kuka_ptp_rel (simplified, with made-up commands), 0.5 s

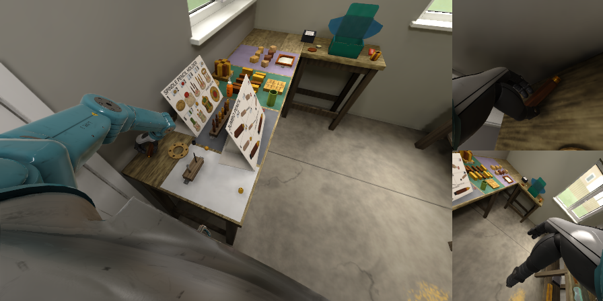R joints -8 96 45 115 93 -86 29, 389 -413 514, 0 0 -100, 100 0 0, 96, tips 15 -12 123, 21 106 124, 4 106 125. L joints 65 43 -117 46 71 -74 137, 380 579 24, -12 9 -99, 46 -88 -14, 33, tips 15 -23 124, 24 -71 125, 6 -71 125. Torso joints 420. Base. Head 25 53. Camera 102 31 668, 54 25 -80, 42 -91 0

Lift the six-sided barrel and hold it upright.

R: PTP_REL {A1 -0.06, A2 0.15, A3 -0.02, A4 -0.01, A5 0.04, A6 0.10, A7 0.08}
L: PTP_REL {A1 -1.44, A2 -1.45, A3 0.57, A4 -3.00, A5 0.61, A6 0.70, A7 -0.91}
